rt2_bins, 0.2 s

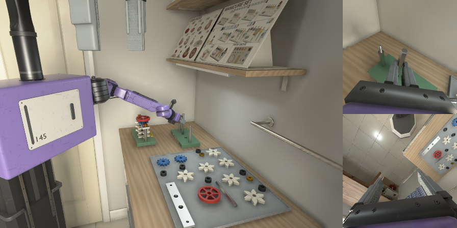R 509 -165 581, 0 0 -100, 0 100 0, 94. L 278 768 121, 30 79 -53, 93 -36 -1, 15. Base. Camera 702 -416 572, -37 88 -30, 92 39 1

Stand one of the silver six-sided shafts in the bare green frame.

0 128 128 128 128 128 128 0 128 128 124 128 128 127 254 128 128 128
